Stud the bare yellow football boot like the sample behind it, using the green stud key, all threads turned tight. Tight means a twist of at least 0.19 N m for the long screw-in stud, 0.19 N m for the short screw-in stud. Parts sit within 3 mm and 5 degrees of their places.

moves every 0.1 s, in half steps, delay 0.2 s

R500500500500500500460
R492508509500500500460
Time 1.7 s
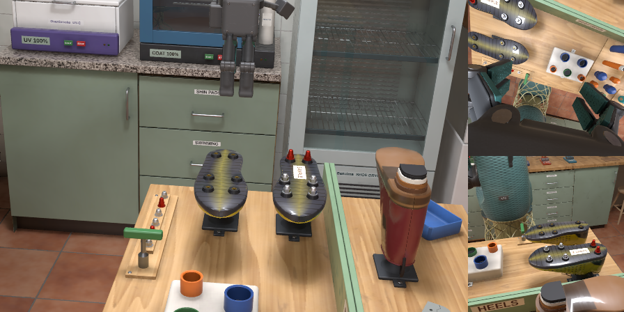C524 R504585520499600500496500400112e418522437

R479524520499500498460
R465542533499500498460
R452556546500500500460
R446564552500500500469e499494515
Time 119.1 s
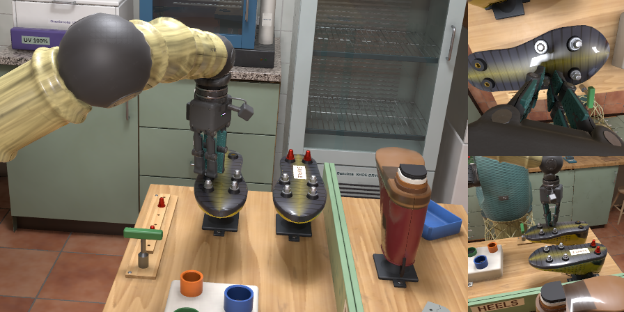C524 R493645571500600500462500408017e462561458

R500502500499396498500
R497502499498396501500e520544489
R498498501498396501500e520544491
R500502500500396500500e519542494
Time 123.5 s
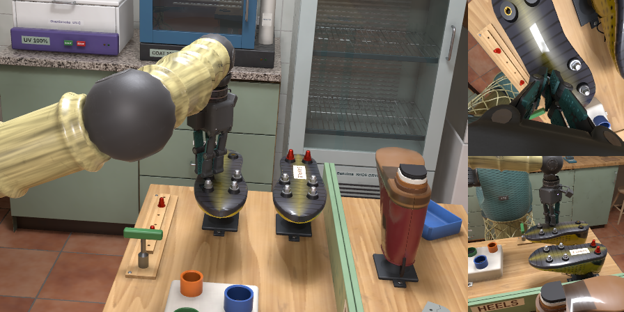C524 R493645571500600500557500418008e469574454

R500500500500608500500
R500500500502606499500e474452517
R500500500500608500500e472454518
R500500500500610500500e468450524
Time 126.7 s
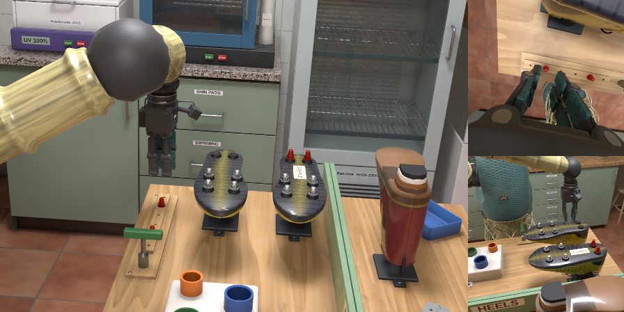C524 R467662601500600500488500401028e466568486

R500528500e506514504
R502514499
R500506500
R500500500
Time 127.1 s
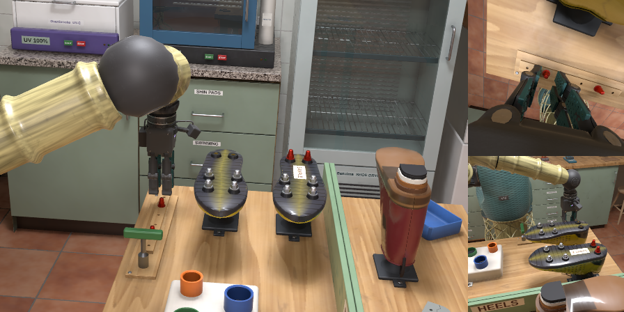C524 R467672601500600500494500400028e468573488

hold
R500502500
R500518500
R499534498
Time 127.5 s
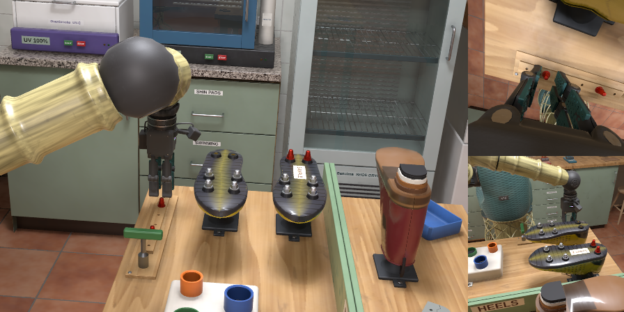C524 R467673601500600500494500400028e468574488

R500536500e508518506
R500528500e508518504
R500516500
hold
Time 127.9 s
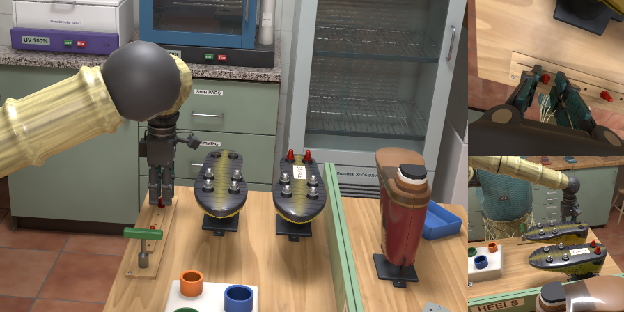C524 R467679601500600500494500400028e469576489

hold
R498498501500500500479
hold
R500500500
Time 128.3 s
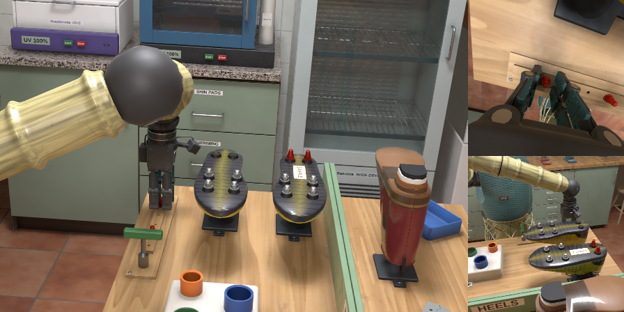C524 R467681601500600500494500400028e470577489

hold
hold
R500500500500500500497
hold
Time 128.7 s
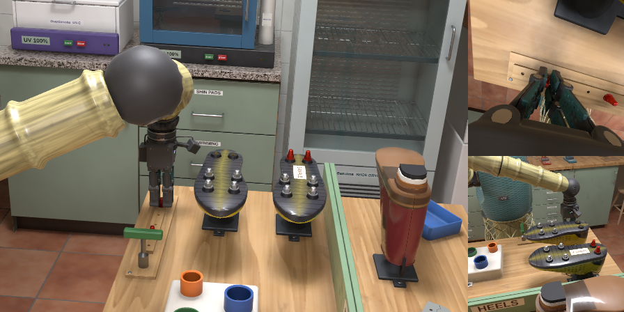C524 R467681601500600500494500400009e470577489

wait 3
R500502500
hold
hold
R500490500
R500474500500498500500
R500454500500488500500e496486489
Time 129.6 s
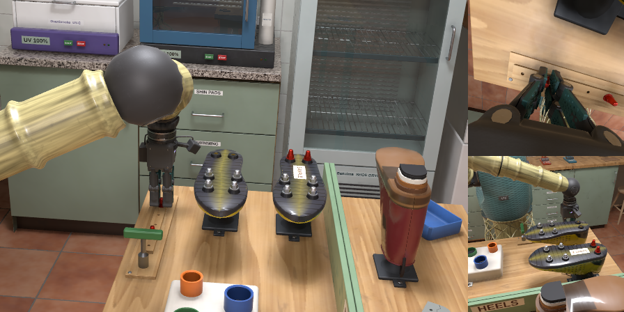C524 R467681601500600500494500400008e470577489

R500440500499472498500e499490484
R500434500499440498500e503498478
R500434500500412500500e507510477
R500434500500402500500e509514478
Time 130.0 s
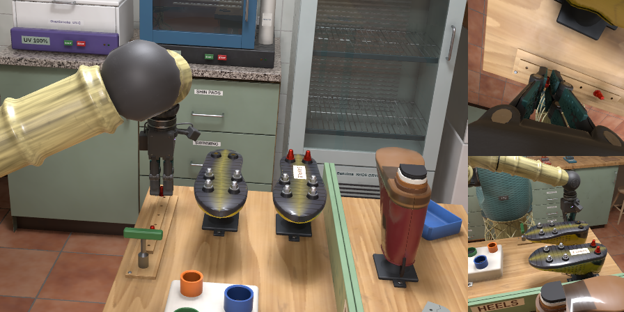C524 R467672601500600500505500400008e469574487

R500432500500400500500e509516482
R500432500497398499500e508516487
R500434500497398499500e508514491
R504434501500398500500e508514493
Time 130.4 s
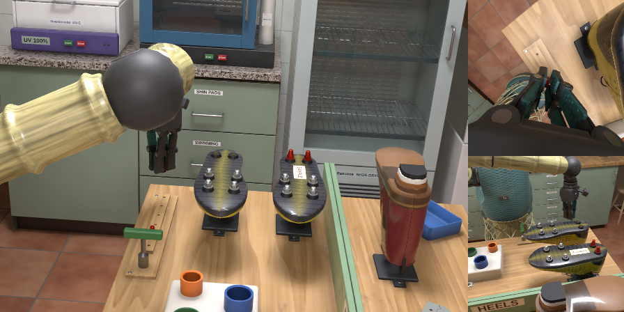C524 R467657601500600501569500428008e471577482

R513438500500400500500e508516493
R523444499499402498500e508518497
R537456498499406498500e508524499
R548470499497410499500e511530501
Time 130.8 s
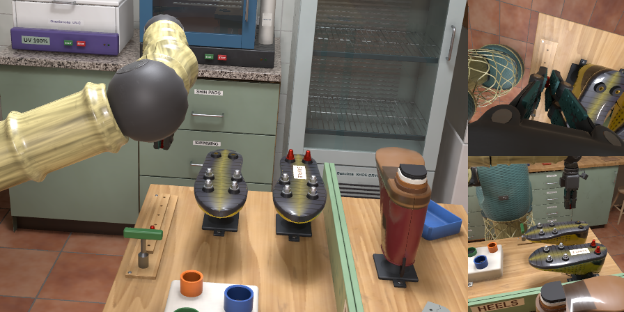C524 R468642600500600500600500496008e472580480

R554482499497410499500e512534504
R556492498500410500500e511534502
R558498497499410498500e509532503
R560500497499412498500e510532505
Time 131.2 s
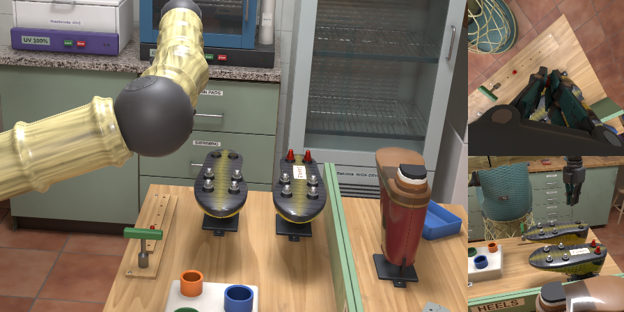C524 R478634600500600500578500562008e475586480

R559500499499414498500e509530508
R557502500499412498500e507526508
R556502498499414498500e505524509
R554502499499414498500e504524507
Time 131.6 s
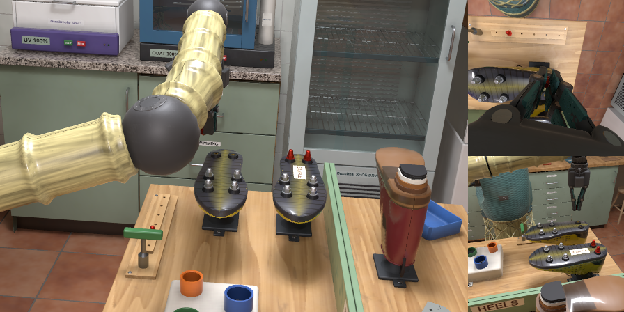C524 R491634600500600500523500597008e477594481

R548518499499410498500e506526511
R542532499499408498500e506530506
R525538498499428498500e507530502
R508534499500456500500e506526498
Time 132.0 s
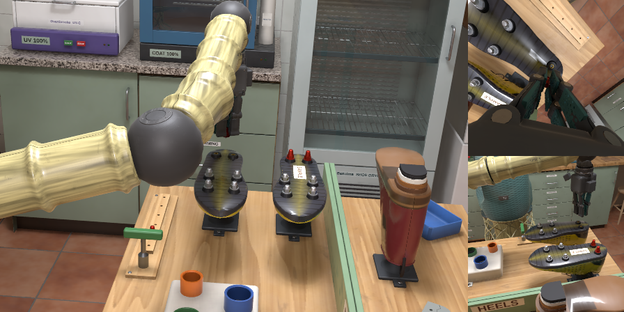C524 R503636599500600500457500590008e478599484

R500520500500478500500
hold
R500500500
hold
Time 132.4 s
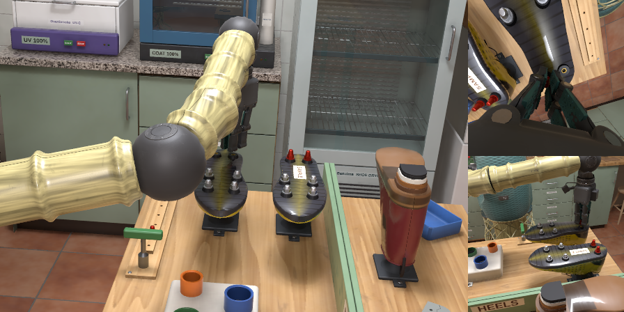C524 R506643599499600500426500568008e479605484

hold
R500502500
R497504499
R497506499
R500508500
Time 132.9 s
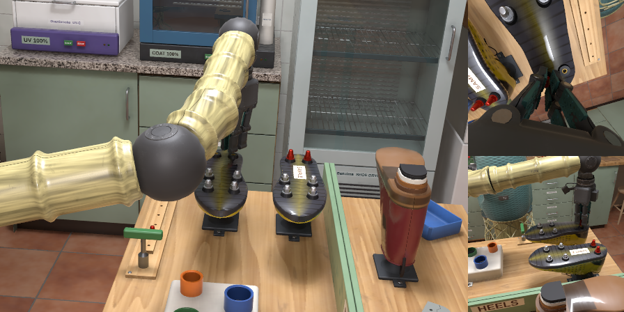C524 R506643599500600500426500567008e479605484

R500510500
R500510500
R500500500500500500504
hold
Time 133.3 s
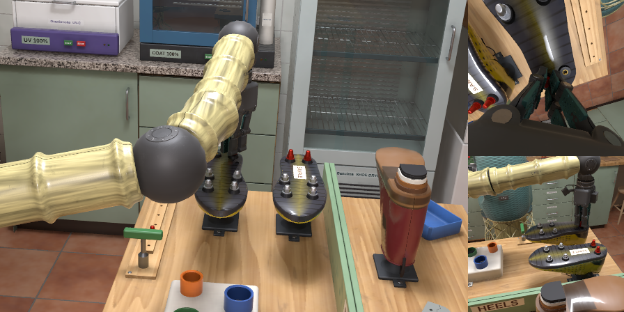C524 R506645599500600500426500568009e479606483

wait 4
R499500498500506500500
R500500500500542500500e499496496
R500500500500580500500
R500502500500596500500e497486499
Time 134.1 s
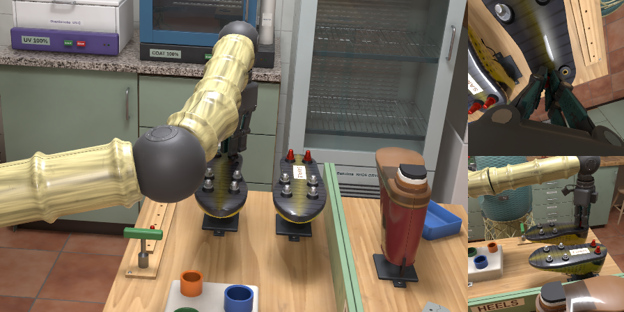C524 R506645599500600500427500569009e479605483

R500500500500598500500e497490499
R500500500500598500500e497488499
R500500500500600500500
R500500500500600500500e496482499
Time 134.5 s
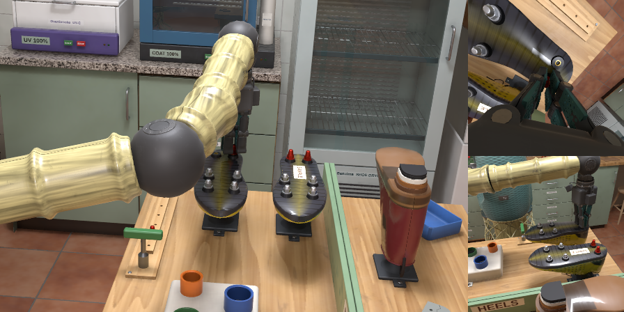C524 R506645599500600500486500599009e479603483

R500500500500602500500
R500500500500604500500e496484499
R500500500500602500500
R500500500500604500500e495482497
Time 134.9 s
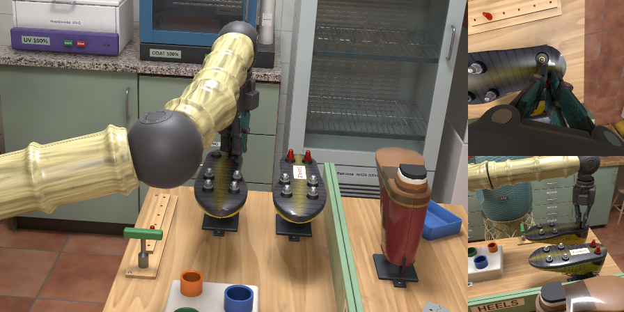C524 R506645599500600500559500581009e478598483

R500500500500604500500
R500500500500604500500e494478500
R500500500500602500500
R500500500502604499500e494478500
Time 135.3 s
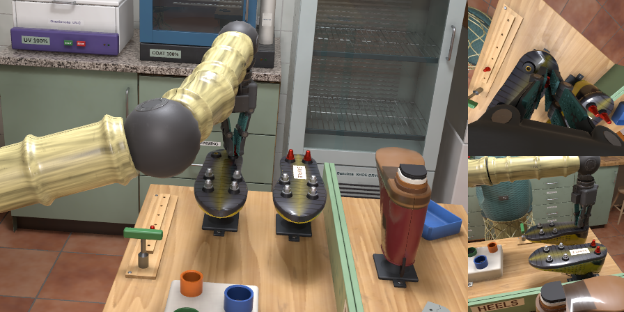C524 R506645599500600500599500515009e477594483

R500500500502604499500
R500498500501604502500e490474501
R500498500501604502500e491474503
R500498500500604500500e489470504
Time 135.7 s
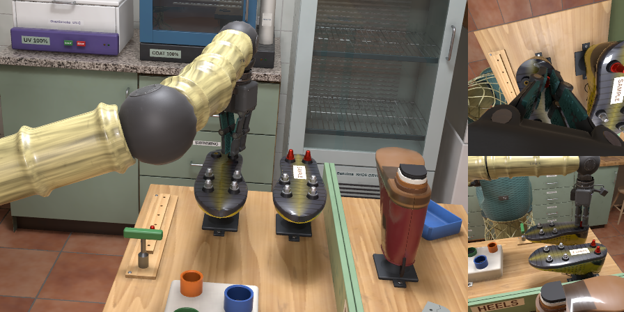C524 R506645599500600500580500440009e475588483

R500498500500604500500e489470504
R500496500500604500500
R500496500500604500500e485464507
R498496501500604500500
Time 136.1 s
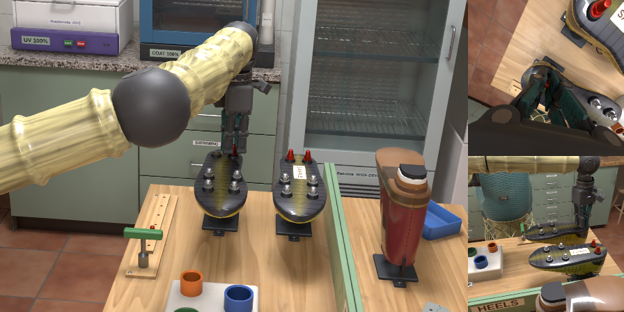C524 R506645599500600500514500401009e473583484

R500494500500602500500e484466508
R498494501500604500500
R500494500500606500500e479462511
R498494501500588500500
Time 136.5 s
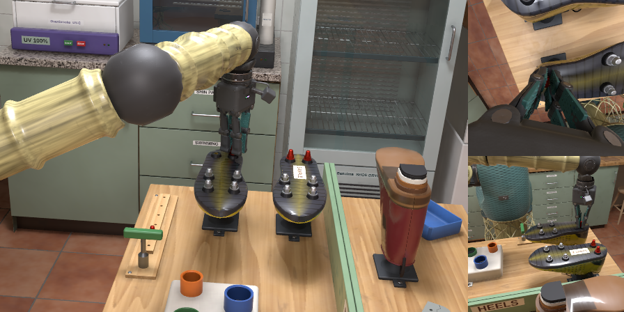C524 R506645599500600500439500421009e470575485

R500494500500546500500
hold
hold
R500496500501500497510
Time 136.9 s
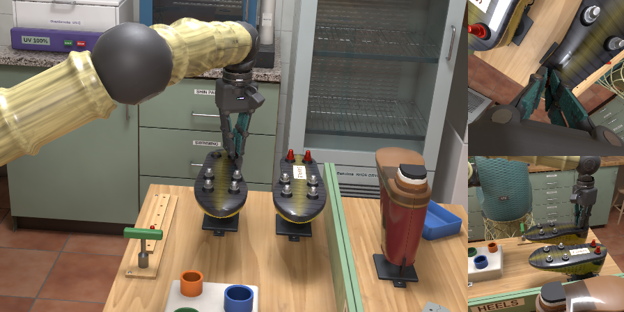C524 R506645599499600500405499469009e466568488

R500498500501492497508e504506494
R500498500500454500500
R500502500498414501500e520536489
R500502500498396501500
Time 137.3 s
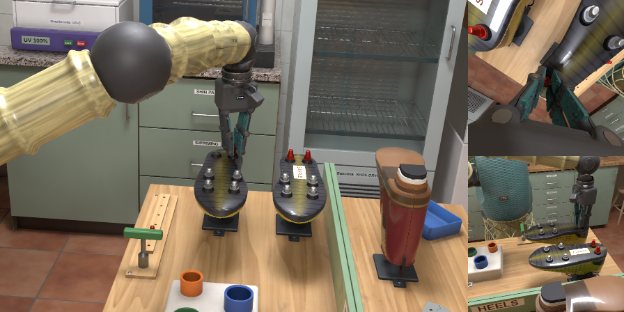C524 R506644599501600500406501467016e466569487

R500502500500394500500e520538489
R498500501499396498500e518538490
R500502500499396498500e516538492
R500500500500396500500e515534495
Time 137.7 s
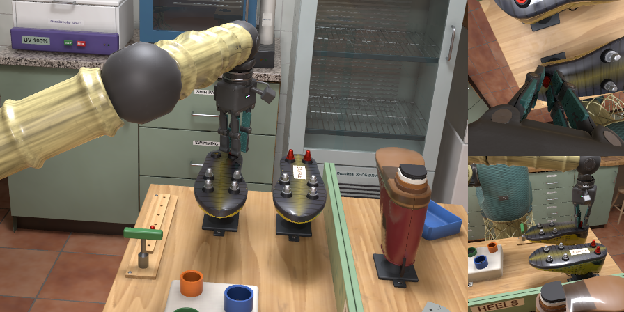C524 R506645599500600500451500413017e470576485

R500500500498398501500e513532496
R500500500499398498500e512530498
R498502501499396498500e511530494
R500500500498396501500
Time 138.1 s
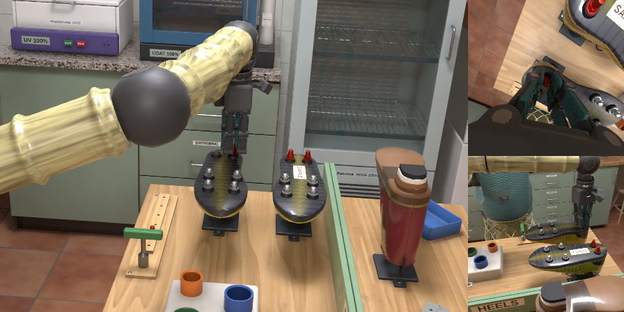C524 R506645599500600500527500404017e473584483

R500500500498396501500e509526501
R498500501499396498500e510530499
R500500500500396500500
R500500500500396500500e507522502
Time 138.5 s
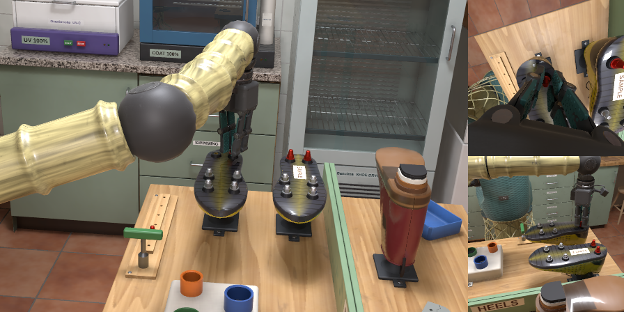C524 R506645599500600500588500452017e476590483

R498500501499398498500e508526499
R500502500499398498500e507524502
R500498500500396500500e506524500
R498500501500396500500
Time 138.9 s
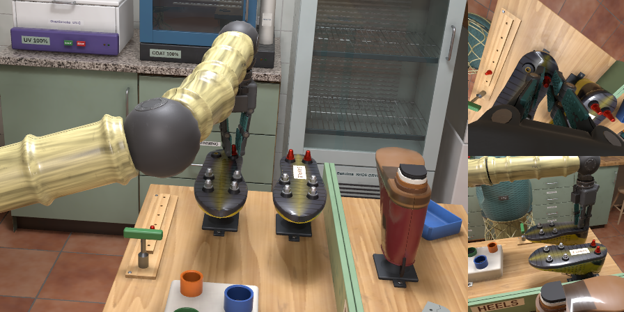C524 R506645599500600500596500528017e477595483

R500500500499396498500e504518501
R500500500499398498500
R498502501498400501500e503518503
R498500501498400501500e503518503
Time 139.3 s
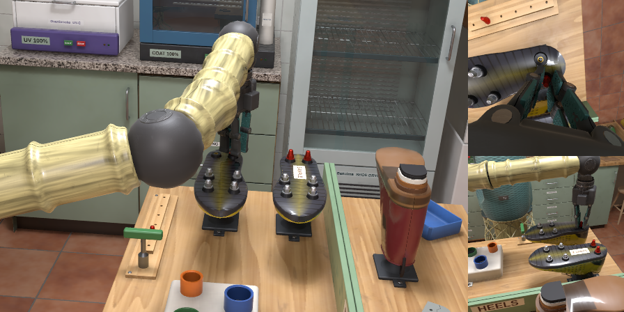C524 R506645599500600500547500588017e478600483

R500500500500400500500e504520499
R500498500499400498500e503514503
R500500500499402498500e503514501
R499500503500420500490
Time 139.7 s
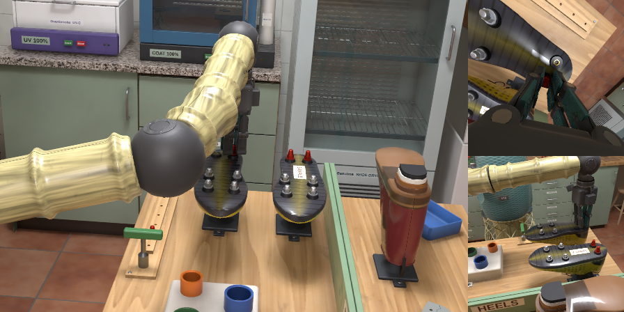C524 R506645599500600500472500596017e479603483

R500500500500460500500
hold
hold
R500500500500520500500e500502500
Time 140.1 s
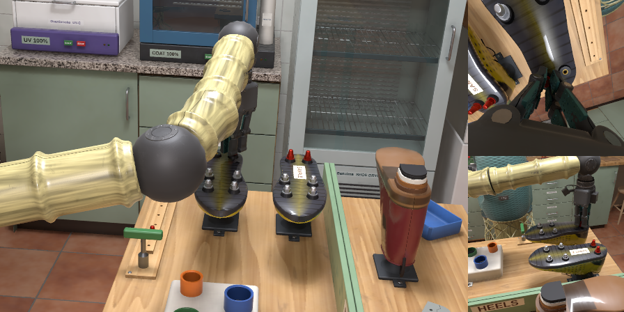C524 R506645599500600500426500567009e479605483

R500500500500558500497e499500498
R500500500500588500500
R500500500501598502500e497484499
R500498500501600502500e497488499
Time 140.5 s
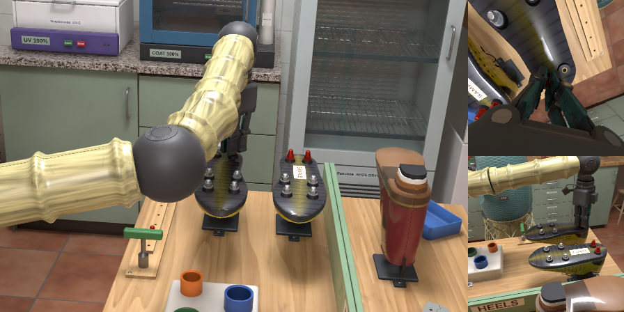C524 R506645599500600500441500581009e479605483

R500498500500600500500e497488499
R500498500500598500500
R500498500500600500500e496480499
R500498500500602500500e496484499
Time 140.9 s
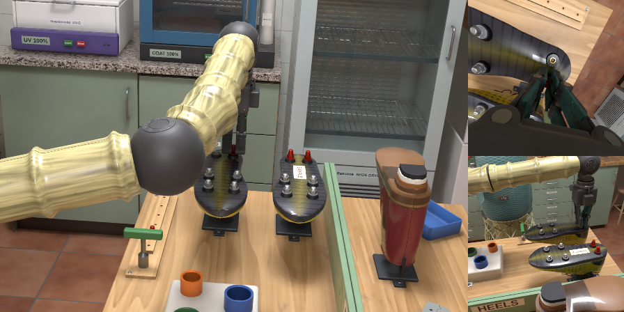C524 R506645599500600500512500599009e479602483

R500498500500604500500e496482499
R500498500500604500500e496480499
R500498500500604500500e494476500
R500498500500604500500e494478500
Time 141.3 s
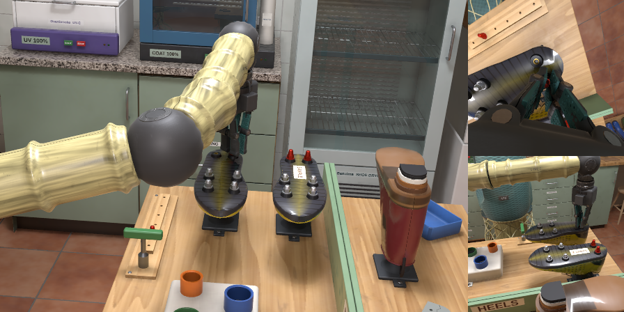C524 R506645599500600500578500562009e478598483

R500498500500604500500
R500498500500604500500e492474501
R500498500500604500500e493480498
R500498500500604500500
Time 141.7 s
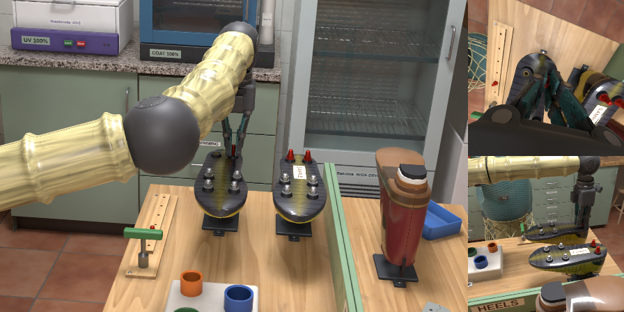C524 R506645599500600500599500488009e476592483

R500498500500604500500e491472503
R500498500500602500500
R500498500500604500500e489472504
R500498500500604500500
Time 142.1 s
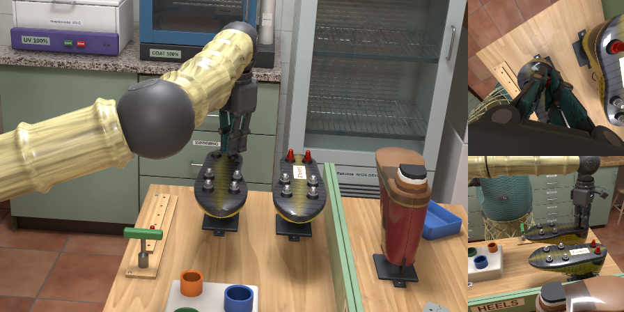C524 R506645599500600500561500421008e475587483

R500498500500604500500e487468504
R500498500500604500500e487470504
R500498500500604500500e485466505
R500498500500604500500e484464508
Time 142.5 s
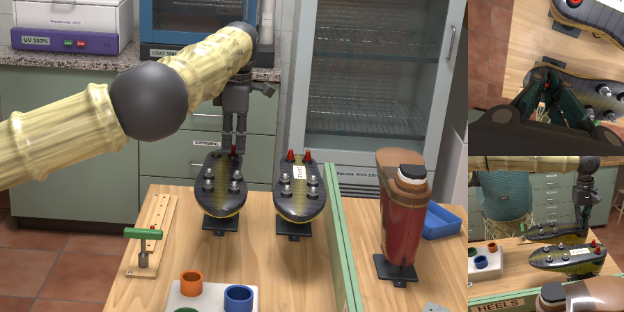C524 R506645599500600500486500401008e472581484

R500498500500604500500e482464508
R500498500500602500500
R500498500500572500500e484472508
R500498500500530500500
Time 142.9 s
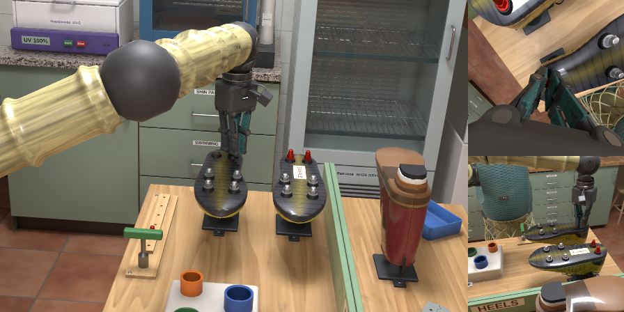C524 R506645599500600500420500441008e469573486

hold
hold
R500496500499500498508
R500496500499492498500
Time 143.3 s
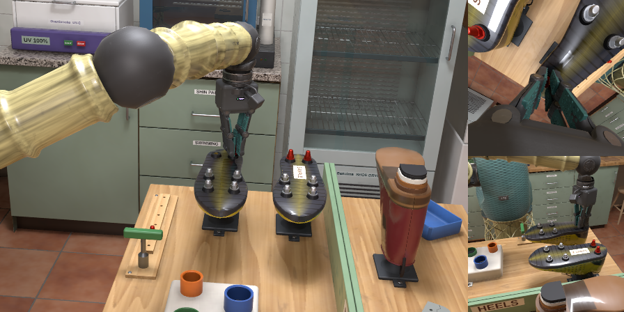C524 R506645599499600500405499470008e467570487

R500496500500454500500e510518492
R500502500500412500500e519536487
R502504499500396500500e520538491
R498502501500396500500e519536494
